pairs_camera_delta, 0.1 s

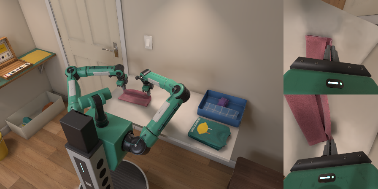R 57 -5 1768, 12 67 74, 37 -72 59, 3. L -146 -52 1844, 12 65 75, 39 -73 57, 4. Base. Camera 1952, -5 -78 -63

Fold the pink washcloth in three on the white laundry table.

R: position x=-14 y=+18 z=-25 rotation rx=+4.4 ry=+1.0 rz=-1.6 grip=-3 | L: position x=-15 y=+19 z=-26 rotation rx=+4.2 ry=+1.4 rz=-1.9 grip=-4 | base forward=+0 left=+0 turn_left=+0.0
